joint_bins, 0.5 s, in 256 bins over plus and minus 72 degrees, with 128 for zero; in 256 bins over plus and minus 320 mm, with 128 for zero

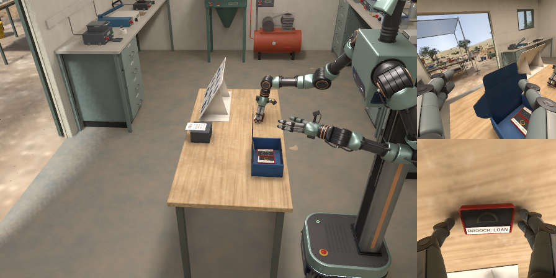R joints 21 24 59 23 -74 -94, 540 -454 818, 15 -3 -99, 15 99 0, 114, tips 0 -66 145, 12 65 147, -12 65 147. L joints -35 11 139 67 -24 18, 434 146 1145, 88 -47 0, -45 -85 -28, 115, tips 0 67 145, 12 -66 146, -12 -66 146. Torso joints 830. Base. Camera 587 1487 1955, 12 -82 -56, -99 -12 -4

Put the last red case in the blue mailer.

128 128 128 128 128 128 194 128 129 128 128 125 128 128 125 128 128 128 128 128 128 128 235 128 128 128 128 128 128 128 128 128 128 128 128 128
